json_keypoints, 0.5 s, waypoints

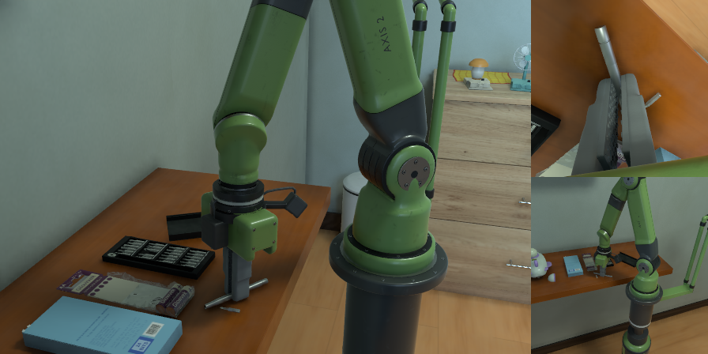R 186 138 -3, 3 4 -100, -80 60 0, 6. Camera -24 702 431, 26 -88 -39, -96 -28 -1
{"arm": {"points": [182.3, 133.6, 117.1, 196.3, 130.4, -2.8, 175.1, 146.3, -2.7]}}

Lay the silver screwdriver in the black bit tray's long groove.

{"arm": {"points": [207.8, 126.3, 150.5, 221.9, 124.4, 30.9, 209.0, 139.6, 30.8]}}
